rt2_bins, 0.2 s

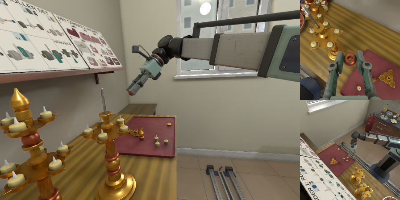R 639 -374 316, 60 43 -67, 58 -82 0, 29. Camera 474 121 403, 19 -95 -25, -98 -18 -6

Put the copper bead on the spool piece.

0 136 160 148 128 128 128 204
